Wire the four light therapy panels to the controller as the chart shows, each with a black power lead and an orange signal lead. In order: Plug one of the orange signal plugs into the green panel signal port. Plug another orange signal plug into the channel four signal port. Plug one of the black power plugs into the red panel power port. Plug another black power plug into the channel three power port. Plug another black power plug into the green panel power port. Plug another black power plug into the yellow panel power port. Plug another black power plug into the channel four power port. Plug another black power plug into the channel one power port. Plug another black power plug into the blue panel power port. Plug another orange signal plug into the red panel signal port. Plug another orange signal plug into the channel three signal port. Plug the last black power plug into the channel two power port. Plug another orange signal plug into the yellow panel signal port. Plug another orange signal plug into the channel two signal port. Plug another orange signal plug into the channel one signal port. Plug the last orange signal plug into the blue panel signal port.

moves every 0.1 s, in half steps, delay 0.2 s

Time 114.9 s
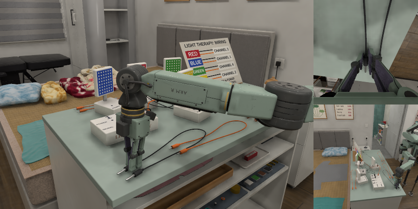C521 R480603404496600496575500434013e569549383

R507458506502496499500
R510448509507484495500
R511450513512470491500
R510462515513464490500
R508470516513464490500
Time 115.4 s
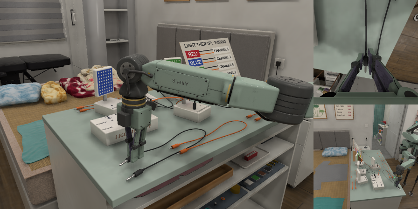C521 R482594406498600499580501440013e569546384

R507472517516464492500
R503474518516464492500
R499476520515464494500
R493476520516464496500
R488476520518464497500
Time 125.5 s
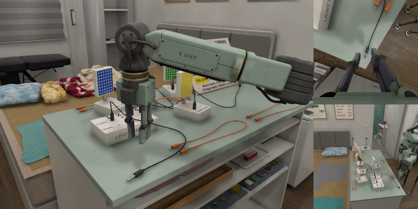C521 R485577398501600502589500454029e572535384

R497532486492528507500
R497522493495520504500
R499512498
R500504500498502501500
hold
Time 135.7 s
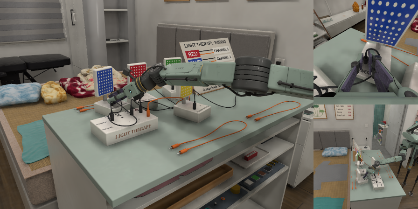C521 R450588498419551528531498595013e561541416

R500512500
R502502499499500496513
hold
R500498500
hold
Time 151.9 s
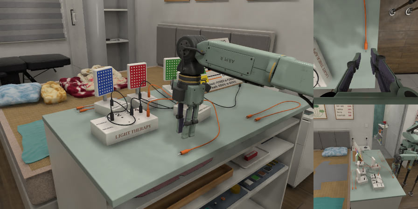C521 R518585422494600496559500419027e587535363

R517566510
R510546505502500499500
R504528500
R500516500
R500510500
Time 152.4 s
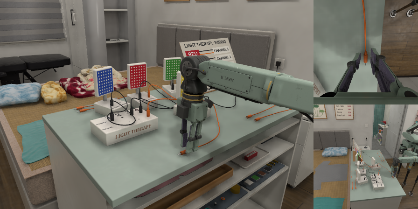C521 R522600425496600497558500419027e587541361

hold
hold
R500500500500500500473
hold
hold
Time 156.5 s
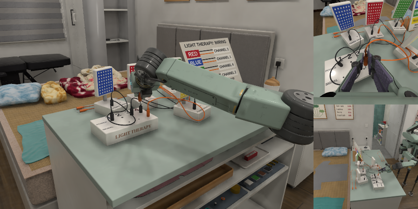C521 R481570461478556580596498529011e574554374

hold
hold
hold
R500502500
hold
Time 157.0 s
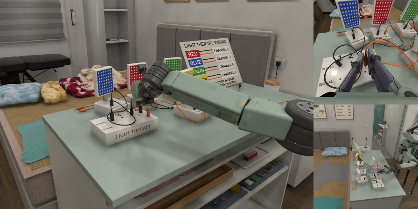C521 R479576464470553579593498537011e576557372

R499504498
hold
hold
hold
R500520500
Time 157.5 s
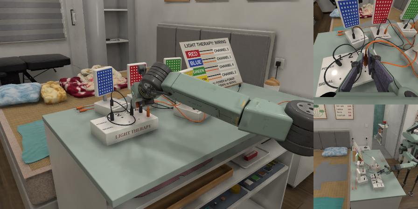C521 R479576463470553579593498537011e576558372

R503540501
R501540502
R500524500
R502514499
R502510499
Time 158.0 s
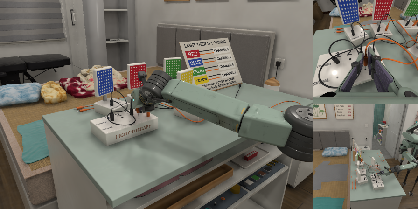C521 R479582464470553579593498537011e576561371

R499508498
R500506496
R501506491
R503504486
R503504481
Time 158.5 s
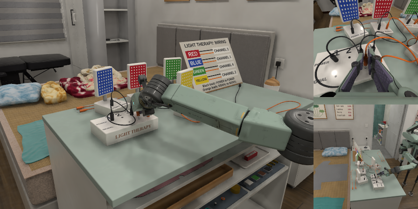C521 R480584463470553579593498537011e577562371

R503506481
R504510483
R503510486
R502510488
R501510491
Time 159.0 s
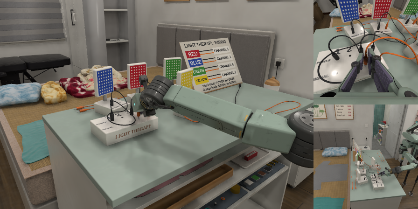C521 R481584461470552580593498536011e578563369

R502514493
R500516496
R500520496
R500522496
R500526496
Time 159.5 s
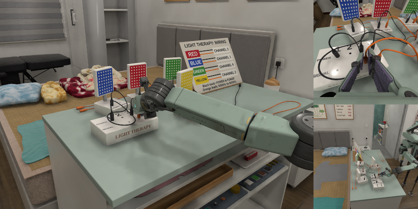C521 R481585460470552580593498537011e579564368

R499528498
R499520503
R498520505
R498520507
hold
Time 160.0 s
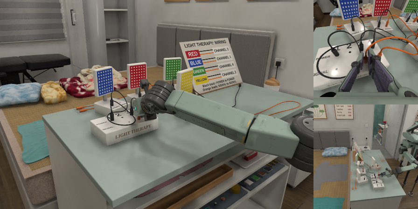C521 R481586459469552580593498537011e579565368

hold
R499510503
R500502500497500499513
R500500500
hold
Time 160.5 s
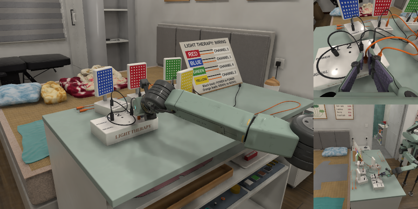C521 R481586460469552579593498537011e579565368

hold
hold
R500500500e499512503
Re498534507
Re498550512
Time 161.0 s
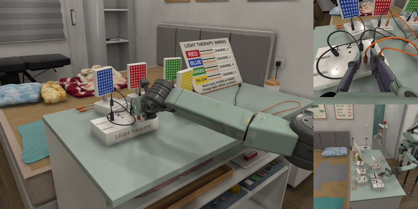C521 R481586460470553579593498537024e579564368

R500500500502500499504e497550514
R506490487e502538506
R512478470e512520491
R520464451498496501500
R527452442497490499500
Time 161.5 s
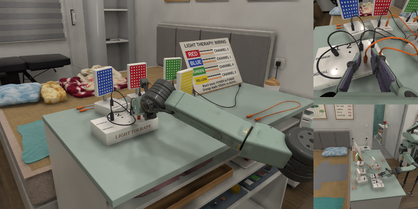C521 R482586459470553579593498537028e579574370

R537448451495480498500
R547450471492472497500
R554462496491468495500
R560470515493466494500
R563478529493468494500
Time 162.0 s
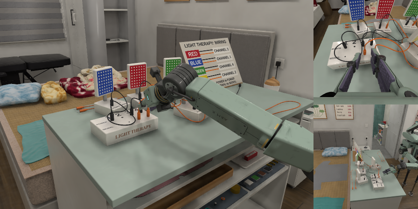C521 R490574447460556572587498550028e588568359

R563480535493466494500
R561482540495466493500
R559486546494466491500
R555490547494466491500
R557490551494466491500
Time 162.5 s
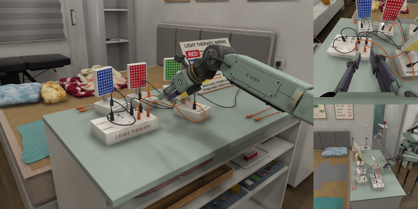C521 R506567454443562553567499574028e596548352

R554492554496466491500
R552494555496466491500
R543496548497472493500e458462562
R531496535498480494500e459494548
R518498519498488494500e471508529
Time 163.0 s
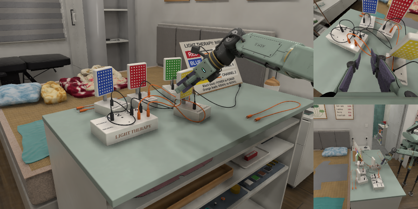C521 R521565468434569531541498591028e589529364

hold
hold
hold
hold
hold
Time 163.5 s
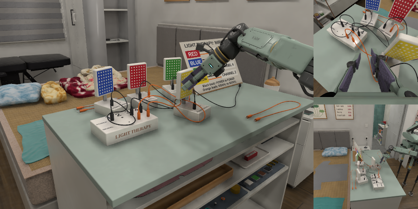C521 R525564473434572523531498595028e583528371

R499500503
R499498503
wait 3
B500499500
B500494500
B499487500
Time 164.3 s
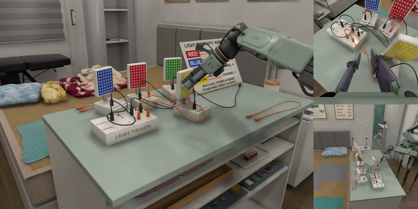C521 R525564473434572523531498595028e583528371

R503500501 B498478500
B498472500
B497466500
B497463500
B497460500
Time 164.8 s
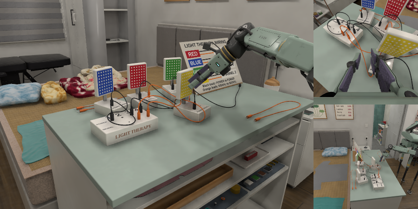C521 R533564479434572523531498595028e590528375

B497461500
B497463500
B498467500
B498471500
B498478500
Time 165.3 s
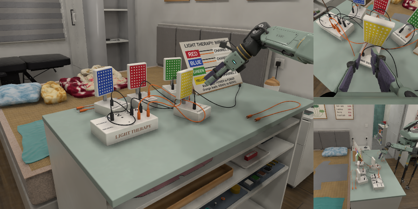C521 R551564490434572523531498595028e607528386

B499486500
hold
hold
hold
hold
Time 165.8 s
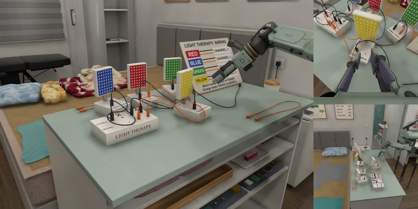C521 R558564495434572523531499595028e616528392

hold
hold
hold
R510498515499494496500
R522498534496488491500e465494553
R534498558495480483500e446494586
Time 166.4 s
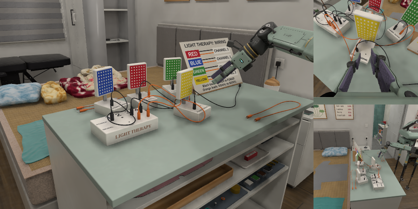C521 R557564495434572523531498595028e615528392

R540498574496474478500e436498616
R545496581495470476500e441498629
R548496582495470476500e456490629
R547496580497470477500
R549494582500470478500
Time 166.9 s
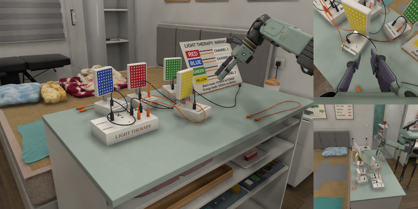C521 R566563510443582509513498599028e602527415

R550496583500470478500
R550496583502470478500e503482606
R552498583505470479500e510484601
R555496586505470479500
R556498588505470481500
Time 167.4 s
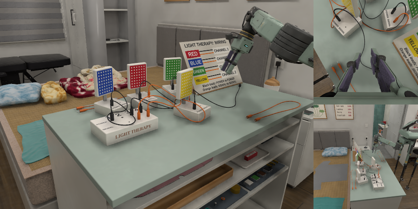C521 R579562532461592495484499599028e598522446

R554500588506468483500
R557500589509468484500
R558500591509468484500
R556504594509466486500
R556506592508466488500
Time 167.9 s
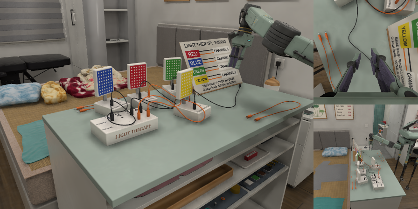C521 R593562556481598491456500590028e603522473

R554508593509468490500
R555512595512468491500
R551518596510466492500
R548524595510466494500
R543532593509468496500
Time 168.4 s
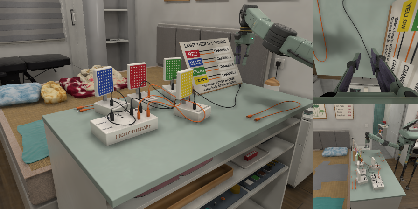C521 R608563581495600494431500572028e614525497

R538542590509468496500
R530562583509468496500
R520574567509468496500
R508568542508474499500
R499552520506482500500
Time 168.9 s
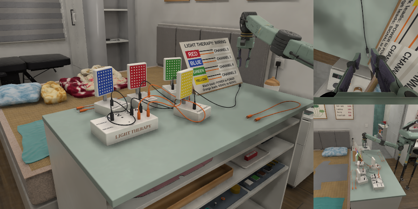C521 R619574605501600501412501548028e631533517

R496530506
hold
hold
hold
R496528491
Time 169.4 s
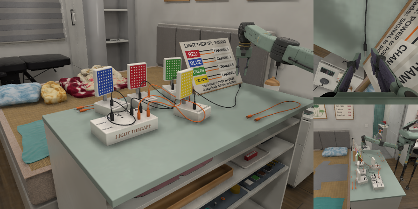C521 R620585610502600504406500535028e631539519

R495558483
R495572481
R496564484502502499500
R498548490
R499528496
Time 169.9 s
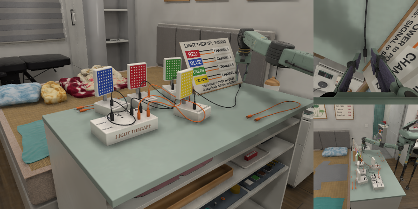C521 R619595608501600505406500535028e624543515

R502516499
R500508500
R500504500
R500502500500500500472
hold
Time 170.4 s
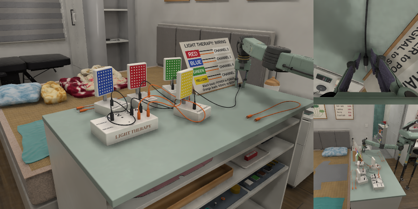C521 R619602606502600505407500536028e621546513

hold
hold
hold
hold
hold
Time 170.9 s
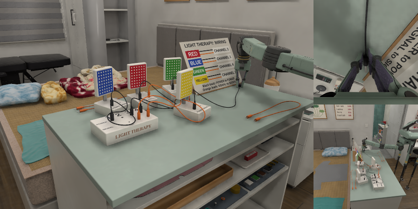C521 R619602606501600505407499536013e621546513

hold
hold
hold
R499478496
R499452492500504500500
R496428478498516501500
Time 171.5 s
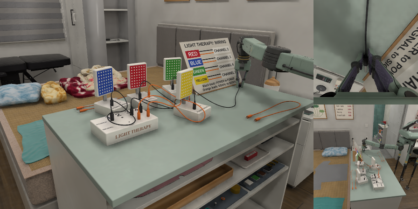C521 R619603606502600505407500536013e621546513

R494420464498528501500
R488424447498534501500
R483434436496538501500e462474453
R480446426496540501500e457480446
R476456423494540502500e461476438
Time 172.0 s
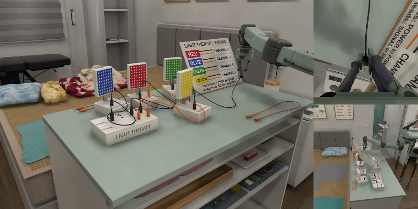C521 R618585599501600505414499551013e617537506

R471462417494540502500e461478434
R466466414494540502500
R464472415496540501500
R460474415495538504500
R455476413496540506500
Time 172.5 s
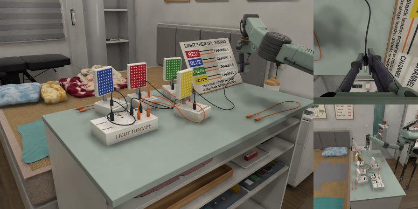C521 R611573578500600502439498579013e606532489

R453478413496540506500
R448482411496538506500
R445484416497536508500
R454488432497530508500
R469492454498522505500
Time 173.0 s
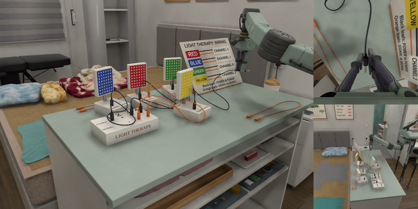C521 R600567555495600500470498595013e598528468

R484496476
R495500493498502501500
hold
hold
hold
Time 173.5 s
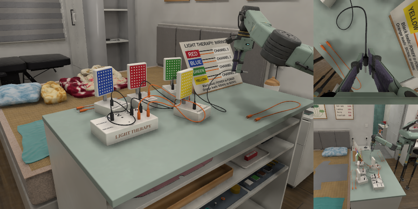C521 R593565544491600500486499599013e597528457

hold
B498504500
B495510500
B491519500
B487526500
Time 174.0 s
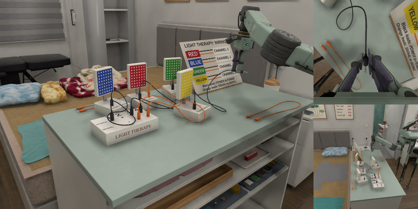C521 R593565544490600499486499599013e597528457

B484532500
B482536500
R499498498 B481539500
B481538500
B482536500
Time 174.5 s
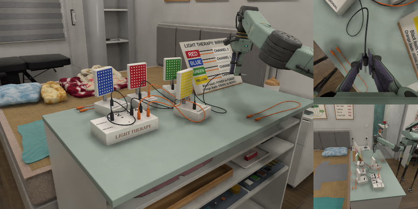C521 R586565530490600499486499599013e590528443

B483533500
B486528500
B490520500
B494512500
hold
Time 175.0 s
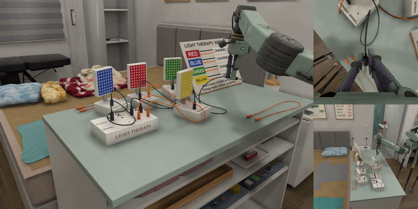C521 R576565511491600500486499599013e581528424

hold
hold
hold
hold
R488496481499506503500
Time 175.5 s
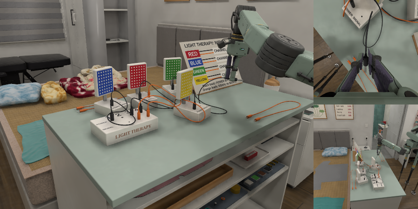C521 R575565508490600500486499599013e579528421

R475494458500510504500
R455490434501516508500
R439488421500522511500
R428490421499524513500
R421492426499524513500
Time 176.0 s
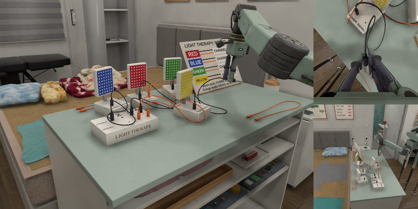C521 R570564500487599501494498600013e579528412

R411494432501524514500
R407494438502524516500
R404494441503526518500
R404494448505526519500e506526444
R397496452506526521500
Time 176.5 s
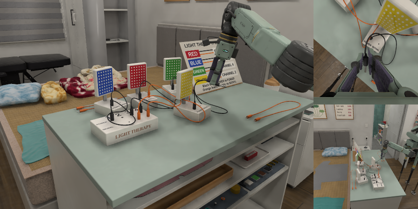C521 R548562480475597506516499599013e580530392

R395498458509526522500
R394500460510528524500
R396500466511528523500
R394502471514528525500
R399502478517526526500
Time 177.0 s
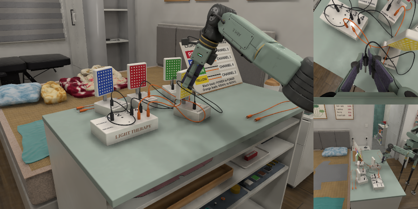C521 R522561468461590519540498592013e581537379

R398504480517526526500
R399504484518526525500
R402508491520526524500
R405510499522524523500
R410514506524524523500
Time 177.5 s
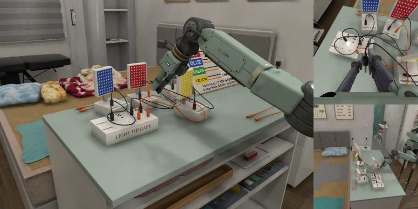C521 R494562461451576541562498578013e581549374

R411516514524524523500
R418524522525524520500
R428532531524522518500
R450536531520516513500
R472530526514512509500
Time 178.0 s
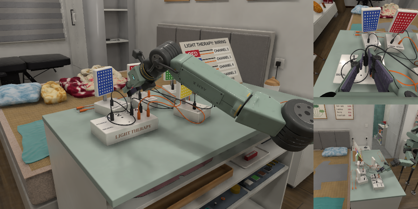C521 R470566462451556567579497561013e577562384

R488516518
R497504508503502503500
hold
hold
hold
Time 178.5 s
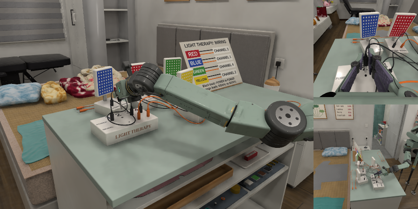C521 R463572467453544577585498553013e575567394

hold
R501500504
R501500504
R501500504
hold
hold
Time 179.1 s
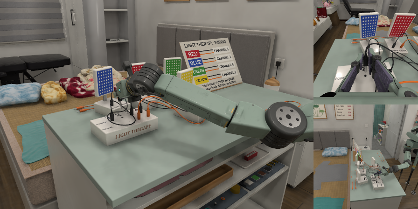C521 R463572467453544577585498553013e575567394

hold
R500524500
R500546500
R500546500
R500524500
R499514498
